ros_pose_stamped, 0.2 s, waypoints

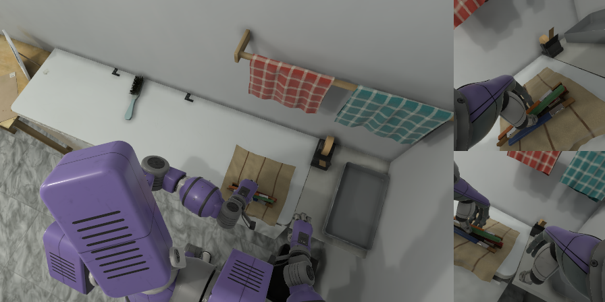R 315 -279 882, 26 16 -95, 97 -1 26, 42, tips 15 18 125, 21 75 125, 4 75 125, -13 76 122. L 378 -94 846, 14 -1 -99, -99 8 -14, 16, tips 15 -30 124, 22 -62 125, 4 -59 126, -13 -56 122. Base. Camera 144 -190 1965, 30 21 -93, 39 -92 -8
right_pose: {position: {x: 0.3154, y: -0.2790, z: 0.8818}, orientation: {x: 0.695, y: 0.702, z: 0.151, w: 0.034}}
right_gripper: {position: 0.0420}
right_thumb: {thumb_x: 0.0149, thumb_y: 0.0183, thumb_z: 0.1249}
right_index: {index_x: 0.0211, index_y: 0.0755, index_z: 0.1250}
right_middle: {middle_x: 0.0042, middle_y: 0.0751, middle_z: 0.1255}
right_ring: {ring_x: -0.0126, ring_y: 0.0760, ring_z: 0.1217}
left_pose: {position: {x: 0.3779, y: -0.0938, z: 0.8459}, orientation: {x: -0.677, y: 0.733, z: -0.052, w: 0.047}}
left_gripper: {position: 0.0156}
left_thumb: {thumb_x: 0.0153, thumb_y: -0.0299, thumb_z: 0.1244}
left_index: {index_x: 0.0216, index_y: -0.0621, index_z: 0.1249}
left_middle: {middle_x: 0.0040, middle_y: -0.0590, middle_z: 0.1258}
left_ring: {ring_x: -0.0129, ring_y: -0.0564, ring_z: 0.1216}
base: {forward: 0.0000, left: 0.0000, turn_left: 0.000}

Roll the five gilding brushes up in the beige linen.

right_pose: {position: {x: 0.3153, y: -0.2790, z: 0.8818}, orientation: {x: 0.694, y: 0.702, z: 0.154, w: 0.036}}
right_gripper: {position: 0.0425}
right_thumb: {thumb_x: 0.0151, thumb_y: 0.0176, thumb_z: 0.1245}
right_middle: {middle_x: 0.0042, middle_y: 0.0753, middle_z: 0.1255}
left_pose: {position: {x: 0.3786, y: -0.0975, z: 0.8364}, orientation: {x: -0.639, y: 0.765, z: -0.054, w: 0.049}}
left_gripper: {position: 0.0013}
left_thumb: {thumb_x: 0.0136, thumb_y: -0.0409, thumb_z: 0.1214}
left_index: {index_x: 0.0203, index_y: -0.0571, index_z: 0.1230}
left_middle: {middle_x: 0.0038, middle_y: -0.0543, middle_z: 0.1238}
left_ring: {ring_x: -0.0128, ring_y: -0.0554, ring_z: 0.1208}
